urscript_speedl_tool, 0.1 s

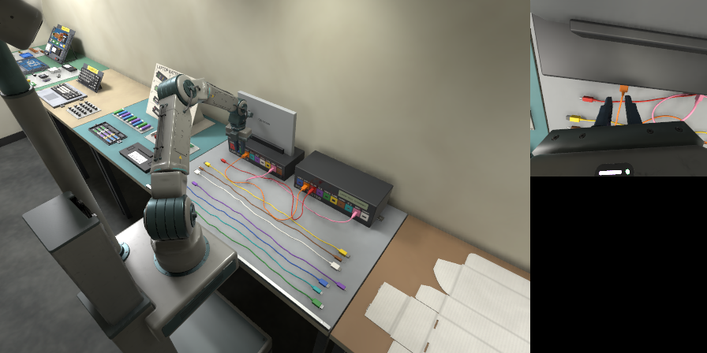R -122 804 1116, -1 100 0, 88 1 -48, 22. Base. Camera 890, 0 66 75, 100 1 0

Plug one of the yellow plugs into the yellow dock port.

speedl(in_tool([-0.041, -0.080, -0.006, 0.00, 0.01, -0.74]), a=5)
rq_move(204)
set_base([0.000, 0.000, 0.00])
